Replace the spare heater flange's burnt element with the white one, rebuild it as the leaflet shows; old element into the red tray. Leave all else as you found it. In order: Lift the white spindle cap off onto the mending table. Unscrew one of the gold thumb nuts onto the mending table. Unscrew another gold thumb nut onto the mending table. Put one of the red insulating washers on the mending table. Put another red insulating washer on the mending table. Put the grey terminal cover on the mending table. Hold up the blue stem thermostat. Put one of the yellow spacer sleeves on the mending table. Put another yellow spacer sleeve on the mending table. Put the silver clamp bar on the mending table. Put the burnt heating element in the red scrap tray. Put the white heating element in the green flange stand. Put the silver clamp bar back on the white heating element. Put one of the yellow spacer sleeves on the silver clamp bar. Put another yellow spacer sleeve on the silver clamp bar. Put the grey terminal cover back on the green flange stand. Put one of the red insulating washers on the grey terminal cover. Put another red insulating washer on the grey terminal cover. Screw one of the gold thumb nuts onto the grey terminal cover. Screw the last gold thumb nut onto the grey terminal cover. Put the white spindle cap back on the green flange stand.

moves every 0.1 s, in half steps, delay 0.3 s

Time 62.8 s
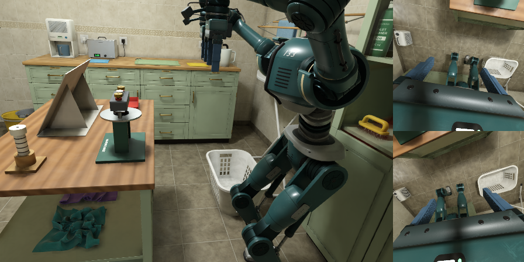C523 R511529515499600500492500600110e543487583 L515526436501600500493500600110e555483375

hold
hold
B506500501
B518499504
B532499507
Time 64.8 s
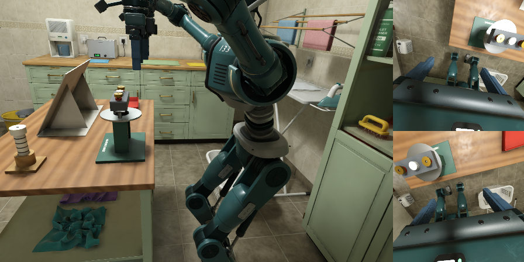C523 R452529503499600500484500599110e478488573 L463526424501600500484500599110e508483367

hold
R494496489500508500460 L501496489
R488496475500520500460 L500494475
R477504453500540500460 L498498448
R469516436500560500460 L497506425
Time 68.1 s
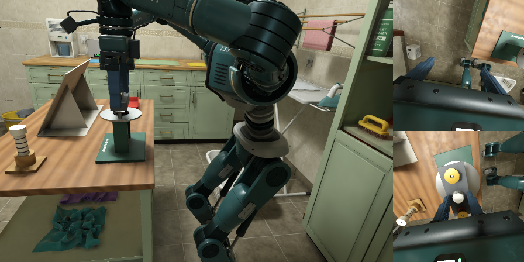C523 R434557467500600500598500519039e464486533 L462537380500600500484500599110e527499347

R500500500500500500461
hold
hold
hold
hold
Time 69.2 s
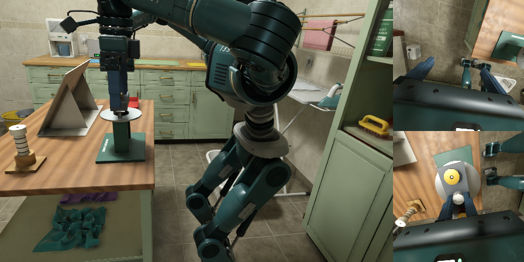C523 R434556467500600500598500519025e465486534 L462537380500600500484500599110e527499347

R483486552
R474502577
R470512591500500500500e509508568
R468520596e512512570
R468526598e511518568
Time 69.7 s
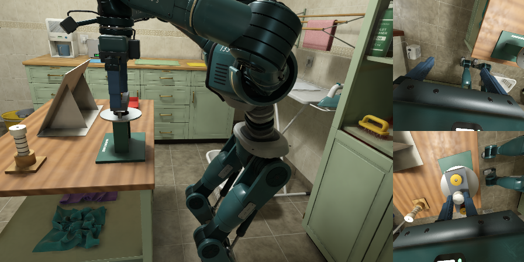C523 R432548474500600500598500519025e466484542 L462537380500600500484500599110e527499347

R469534594e509524562
R470542591e510526558
R471550587e508530552
R472556584e503544549
R473564580e503554549
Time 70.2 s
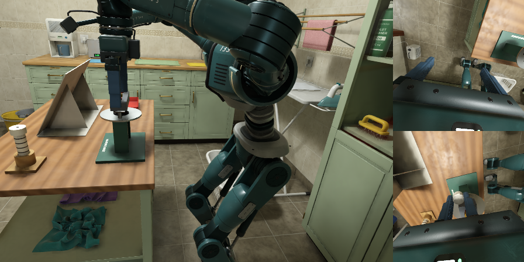C523 R423555500500600500598500519025e469489560 L462537380500600500484500599110e527500347

R476570575
R479578566
R481584559e498556528
R484590549
R488594540
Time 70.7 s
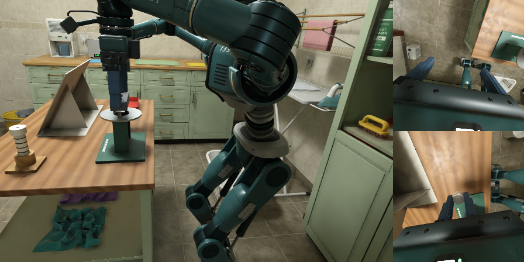C523 R415572522500600500598500519025e470502572 L462537380500600500484500599110e527500348

R491598530
R494598521
R495588512
R497570505
R500546500
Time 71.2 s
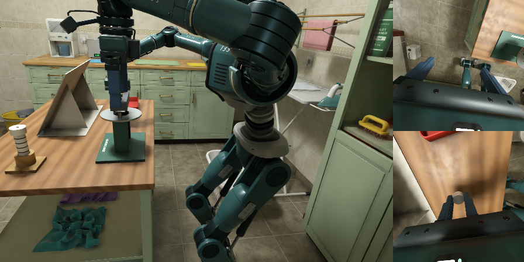C523 R412597533500600500598500519025e468516574 L462537380500600500484500599110e527499347

R500524500
R500510500
hold
hold
hold
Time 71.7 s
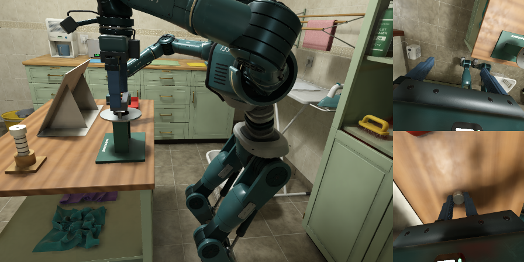C523 R411611534500600500598500519025e466522572 L462537380500600500484500599110e527499347

R500504500
R500508500
hold
hold
R500508500498500501514
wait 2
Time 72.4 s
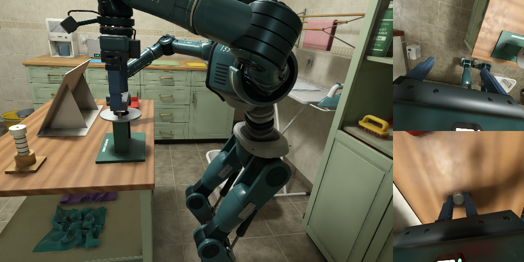C523 R411611534500600501598500519025e466522572 L462537380500600500484500599110e527499347

hold
hold
hold
R500484500
R501464497
R503436489500500500503e506464504
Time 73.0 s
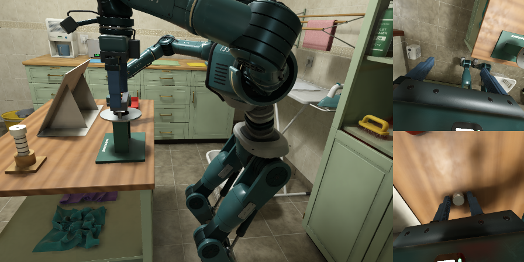C523 R411612534500600500598500519039e466522572 L462537380500600500484500599110e527499347

R507414477e508454504
R514406460e506454500
R519408448e504456494
R522414438e499456484
R524418431
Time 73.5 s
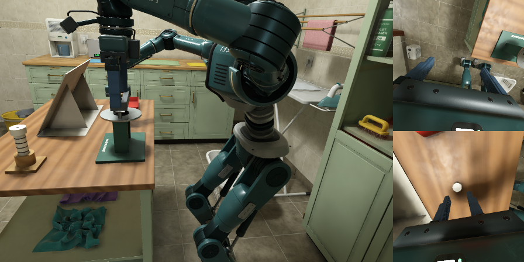C523 R413594529499600500598501519039e468513574 L462537380500600500484500599110e527499348

R526422424
R528426424
R528430422
R529430419
R528432417e492458448
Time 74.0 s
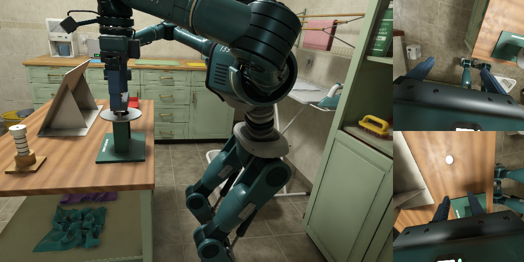C523 R420572511499600500598501519042e467502567 L462537380500600500484500599110e527500347

R528436417
R530440417
R529448421
R521466441
R513482462
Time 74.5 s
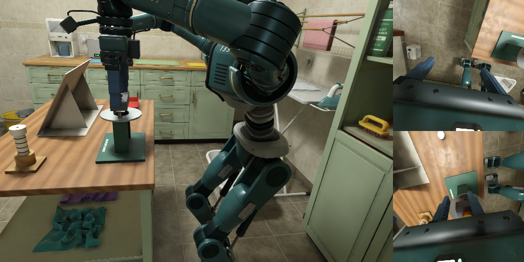C523 R428554488500600500598500519042e465492554 L462537380500600500484500599110e527499347

R505492482
R501498496
hold
hold
hold
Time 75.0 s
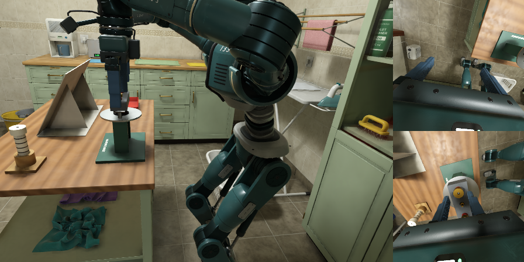C523 R432549479500600500598500519042e464489547 L462537380500600500484500599110e527499347

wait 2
R500514500
R500530500
R500536500
R500530500
R500518500e499500496
R500506500
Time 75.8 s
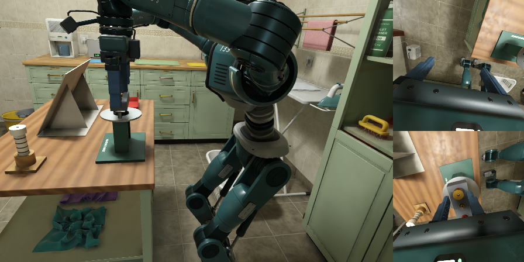C523 R432553479500600500598500519042e463491547 L462537380500600500484500599110e527499347

hold
R502500499500500500460
R500500500500500500460
R500500500500500500461
hold
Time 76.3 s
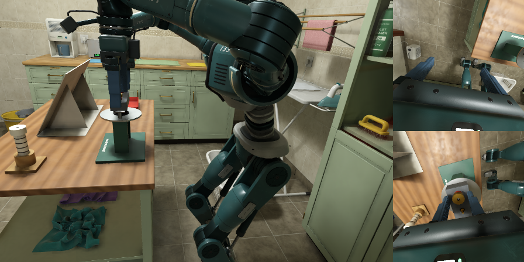C523 R432556479500600500598500519042e463491547 L462537380500600500484500599110e527499347

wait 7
R502500499
hold
hold
R502500499500456500500
R502500499500414500500
R502500499499398498500
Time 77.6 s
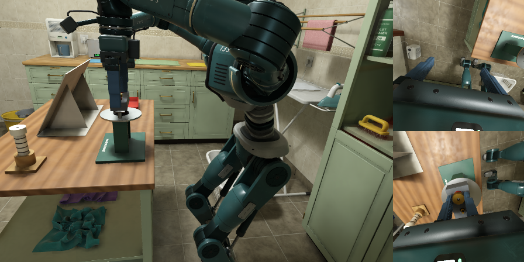C523 R432556479500600500598500519027e463491547 L462537380500600500484500599110e527499347

R502500499499396498500e495516504
R502500499499396498500
R502500499499398498500
R502500499499396498500
R502500499499396498500e495514504
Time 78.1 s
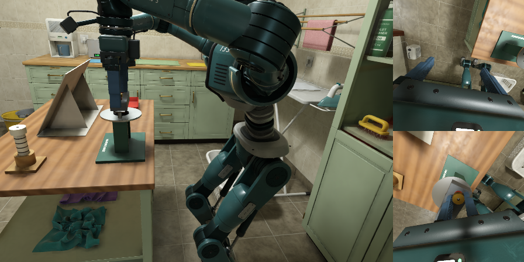C523 R432556479500600500547500588027e462496548 L462537380500600500484500599110e527500348

R502500499499398498500
R502500499499398498500
R502500499497396499500
R502500499497402499510e497512503
R502500499499440498508
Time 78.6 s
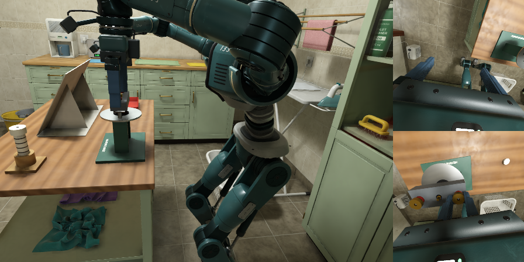C523 R432556479500600501455499589027e460500549 L462537380500600500484500599110e527499347

hold
hold
R500500500500508500500
R500500500500550500500
R500500500500596500500
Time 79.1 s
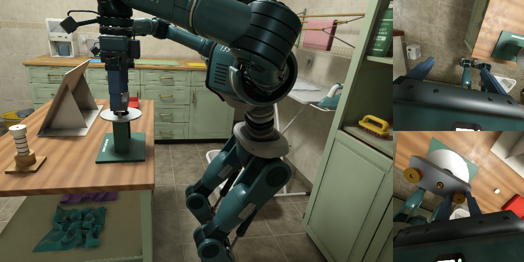C523 R432556479500600500420500559035e460502549 L462537380500600500484500599110e527499347

R500498500500616500500e506482498
R500498500500620500500
R500500500503620501500
R500502500502622499500e507478496
R500500500500620500500
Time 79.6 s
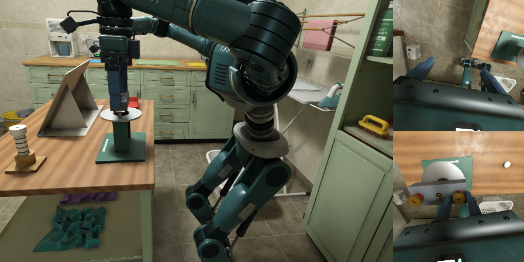C523 R432556479500600500487500599035e461499549 L462537380500600500484500599110e527500347

R500498500501620502500
R500500500503620501500
R500500500500620500500e510476493
R500500500500620500500
R500500500500620500500
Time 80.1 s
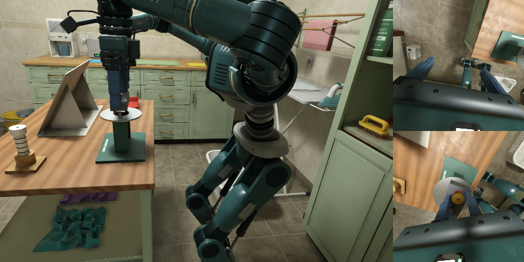C523 R432556479500600500584500554035e462494547 L462537380500600500484500599110e527499347

R500500500502620499500
R500500500502620499500e513470488
R500500500503620501500
R500498500503620501500
R500500500500620500500
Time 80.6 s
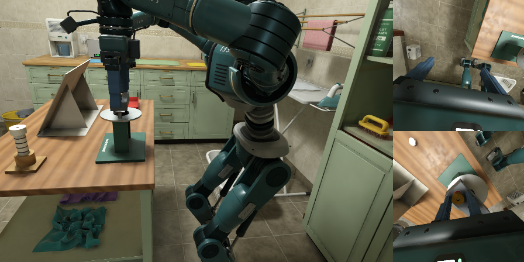C523 R432556479501600500585499447035e465487545 L462537380500600500484500599110e527500348

R500500500500622500500e516470484
R500500500503622501500
R500498500503620501500e509484489
R500500500500618500500e501502502
R500500500500612500465e500500500
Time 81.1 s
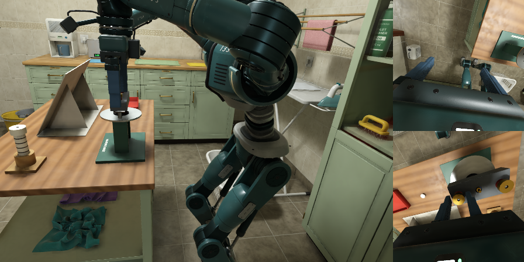C523 R432556479500600500489500401035e469479540 L462537380500600500484500599110e527499347

R500500500502570499500
R500500500502526499500
R501500502500504500500
R501500502500492500500
R501500502500450500500
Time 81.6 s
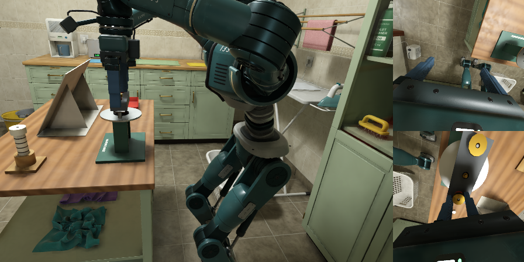C523 R432556479500600500424500435027e469479540 L462537380500600500484500599110e527499347

R501500502500404500500
R500500500500382500500
R500500500497380499500
R500500500497380499500e488526514
R500500500497380499500
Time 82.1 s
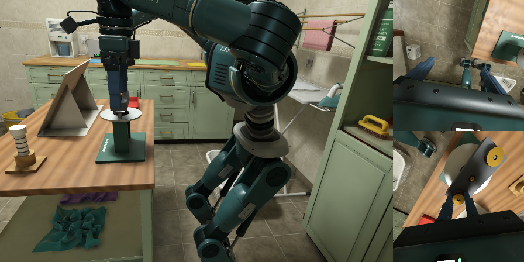C523 R432556479500600500472500404027e467483543 L462537380500600500484500599110e527499347

R500500500497382499500
R499500498497380499500
R501500497497380499500e490522509
R501500497497380499500
R501500497497380497500
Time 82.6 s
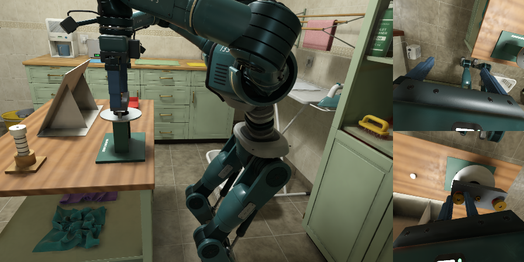C523 R432556479500600501574501433027e464491546 L462537380500600500484500599110e527500347

R501500497497380497500e492522507
R501500497497380497500
R503500497499378498500
R503500497499380498500
R504500499499380498500e494518502
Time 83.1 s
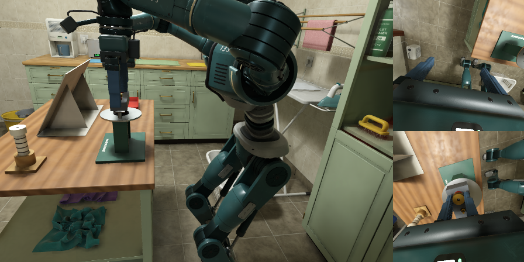C523 R432556479499600500592501538027e461496548 L462537380500600500484500599110e527499347

R504500499499380498500
R504500499499378498500
R504500499499380496500e496514501
R504500499499380496500
R504500499499382498500
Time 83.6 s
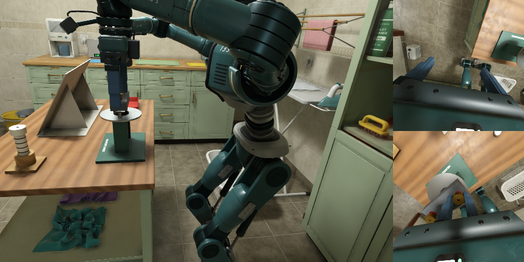C523 R432556479499600500506500600027e460502549 L462537380500600500484500599110e527500347

R504500501499388498500
R504500501499428498500
hold
hold
R504500501499500498500
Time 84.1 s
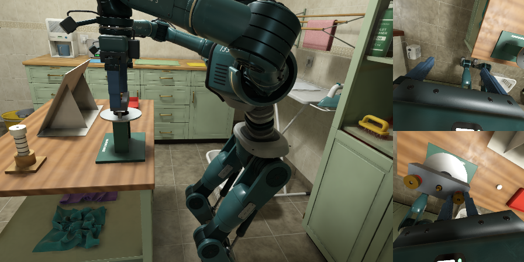C523 R432556479499600500421499561027e459505549 L462537380500600500484500599110e527500348

R504500501499500498510
R504500501499500498508
hold
hold
R500500500500510500500e502492499
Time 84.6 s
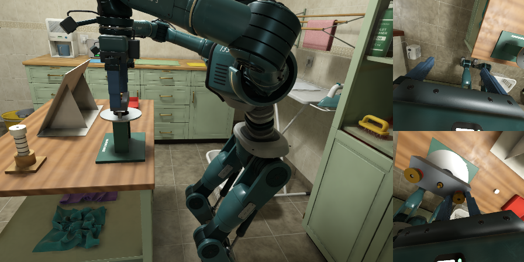C523 R432556479500600500419500559036e459506549 L462537380500600500484500599110e527500348

R500500500500552500500e504486499
R500500500500594500500
R500500500502616499500
R500500500502620499500
R500500500500620500500e506480498
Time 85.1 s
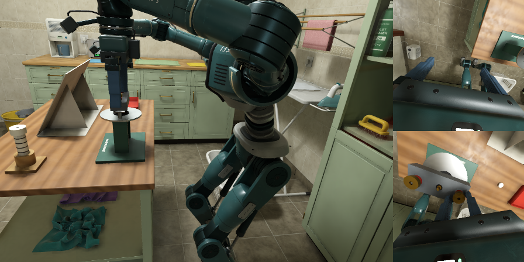C523 R432556479500600500446500584035e459504549 L462537380500600500484500599110e527500348

R500500500501620502500
R500500500503622501500
R500500500502620499500
R500500500500620500500e506482498
R500500500501618502500
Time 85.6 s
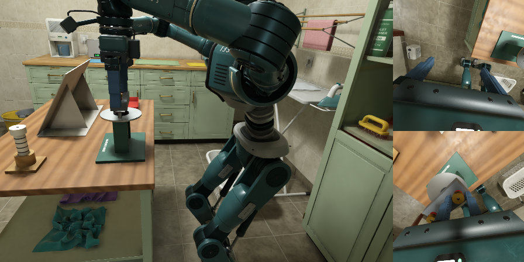C523 R432556479500600500552500585035e461499548 L462537380500600500484500599110e527500348

R500500500500620500500e509476495
R499500498500620500500
R500498500502622499500
R500500500502620499500
R500500500501620502500e510474493
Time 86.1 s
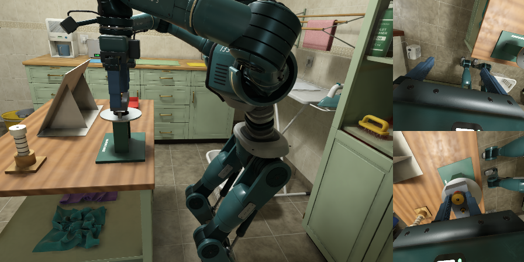C523 R432556479500600500599500490035e462494547 L462537380500600500484500599110e527500348

R500500500501620502500
R500500500502622499500
R500500500502622499500e512472486
R500498500503620501500
R500500500502620499500
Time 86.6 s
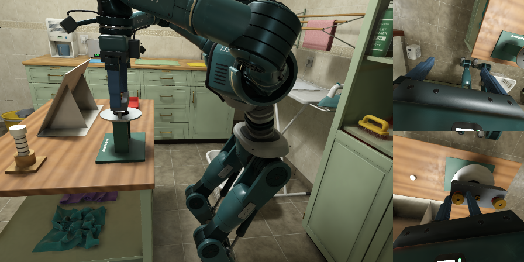C523 R432556479500600500533500406035e465488545 L462537380500600500484500599110e527500347

R500500500500618500500
R500500500501610502465e518472484
R501500502502572499500
hold
R498500501500504500500
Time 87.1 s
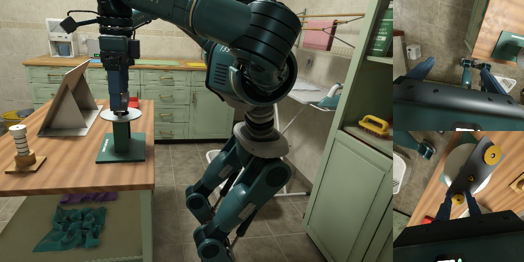C523 R432556479500600500431500427035e469480541 L462537380500600500484500599110e527500347

hold
hold
hold
hold
R502500499500490500500
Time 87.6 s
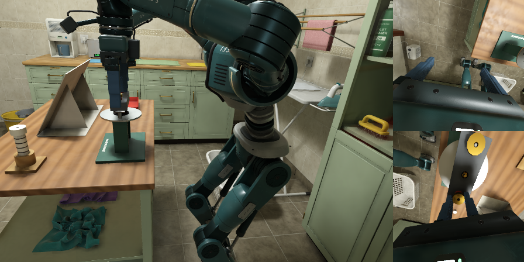C523 R432556479500600500423500436027e469480540 L462537380500600500484500599110e527500348

R502500499500448500500
R502500499498406501500
R502500499498384501500
R502500499497378499500e486524515
R502500499497380499500
R502500499497380499500
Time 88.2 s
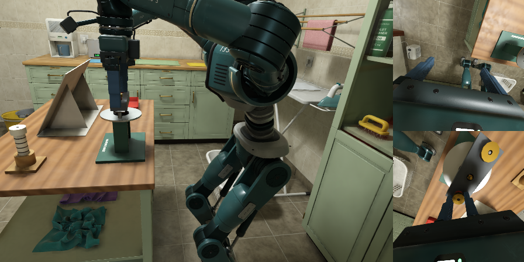C523 R432556479500600500461500408027e467484543 L462537380500600500484500599110e527500348

R502500499497380499500
R502500499497378499500
R502500499497380499500e492522509
R502500499497380499500
R501500497497378499500
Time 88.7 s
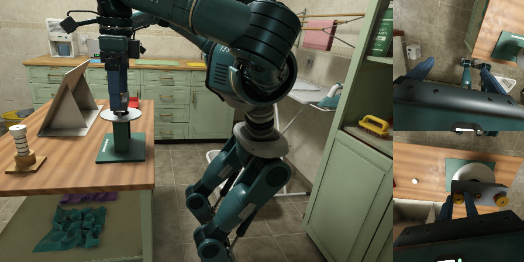C523 R432556479500600501566501425026e463491546 L462537380500600500484500599110e527499347

R501500497497378497500
R502500499497380497500e493518504
R502500499499380498500
R504500499499380498500
R504500499499380498500
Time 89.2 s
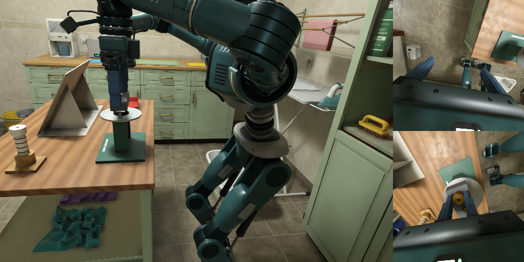C523 R432556479499600500596501528026e462496548 L462537380500600500484500599110e527500348

R504500499499378498500e494516502
R504500499499380498500
R504500499499380498500
R504500499499380498500
R502500499499380498500e496514501
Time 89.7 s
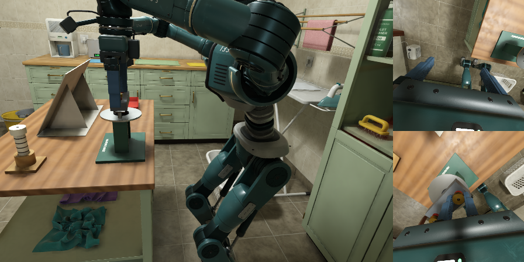C523 R432556479499600500516500599026e460501549 L461537380500600500484500599110e527499347

R502500499499388498500
R502500499499430498500
R502500499499474498500
hold
hold
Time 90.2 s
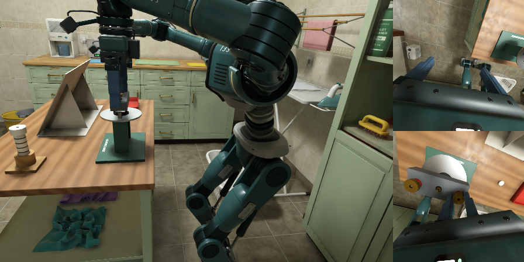C523 R432556479499600500423499564026e459505549 L462537380500600500484500599110e527499347

R502500499499500498510
R502500499499500498509
hold
hold
R500500500500508500500
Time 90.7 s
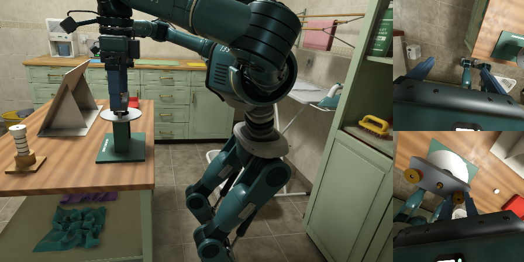C523 R432556479500600500420500559035e459505549 L462537380500600500484500599110e527499347

R500500500500550500500
R500500500501594502500e504484501
R501500502503618501500
R500500500502620499500
R500500500500620500500e506482498
